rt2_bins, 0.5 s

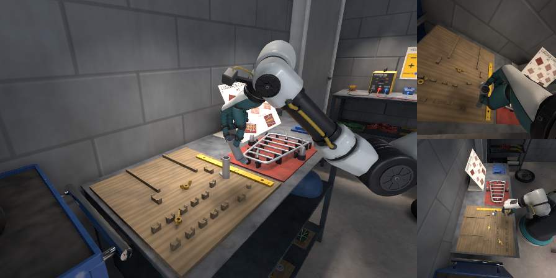R 626 -345 185, 4 3 -100, 52 -85 0, 10, tips 15 30 124, 15 64 125, 6 45 62, -10 42 56, -22 42 51. Base. Camera 690 188 393, 0 -93 -36, -100 1 -2

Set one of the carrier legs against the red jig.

0 130 126 126 128 128 128 255 128 128 128 128 128 128 128 128 128 128 128 128 128 128 128 172 77 95
